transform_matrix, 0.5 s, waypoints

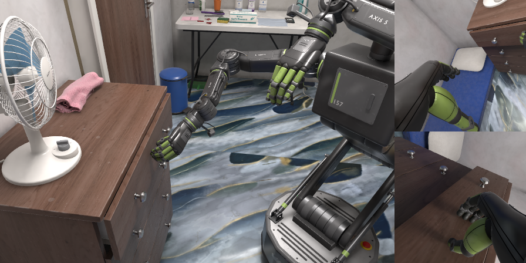R 634 -369 783, 63 -63 -45, 60 77 -24, 47, tips 15 16 124, 21 78 125, 4 78 125, -14 79 122, -28 80 109. L 425 -34 1093, 0 0 -100, -100 0 0, 96, tips 15 12 123, 21 -106 124, 4 -106 125, -13 -107 122, -28 -104 102. Camera 1019 382 1445, -49 -66 -57, -80 60 0
right matrix: -0.493 0.596 0.634 0.634 0.115 0.767 -0.631 -0.369 -0.862 -0.238 -0.447 0.783; gripper: 0.047; thumb: 0.015 0.016 0.124; index: 0.021 0.078 0.125; middle: 0.004 0.078 0.125; ring: -0.014 0.079 0.122; little: -0.028 0.080 0.109
left matrix: 0.001 -1.000 -0.001 0.425 -1.000 -0.001 0.000 -0.034 0.000 0.001 -1.000 1.093; gripper: 0.096; thumb: 0.015 0.012 0.123; index: 0.021 -0.106 0.124; middle: 0.004 -0.106 0.125; ring: -0.013 -0.107 0.122; little: -0.028 -0.104 0.102

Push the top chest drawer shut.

right matrix: -0.479 0.612 0.630 0.649 0.116 0.755 -0.645 -0.387 -0.870 -0.236 -0.433 0.784; gripper: 0.048; ring: -0.015 0.078 0.122
left matrix: 0.001 -1.000 -0.001 0.426 -1.000 -0.001 0.000 -0.034 0.000 0.001 -1.000 1.093
